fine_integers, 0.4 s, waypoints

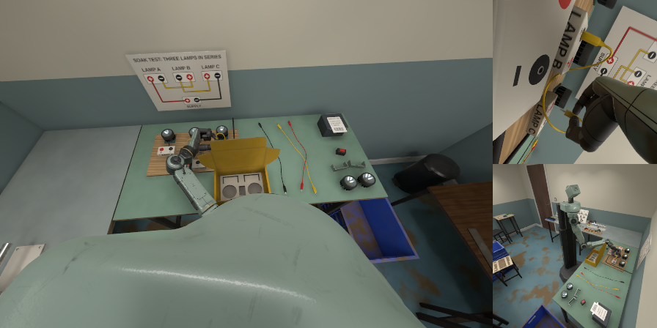R 565 327 92, 66 -71 -24, 73 68 0, 0, tips 23 41 129, 25 65 131, 8 54 75, -14 52 67. Base. Camera 94 21 755, 48 15 -86, 31 -95 0
56484,32734,9195,7398,17029,-5776,0,2294,4135,12873,2477,6460,13138,823,5380,7542,-1355,5170,6701,0,0,0

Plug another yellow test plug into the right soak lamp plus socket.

56281,32674,8401,7409,17100,-5773,0,2398,4856,12481,2649,5652,12642,820,5381,7529,-1356,5173,6688,2,0,3
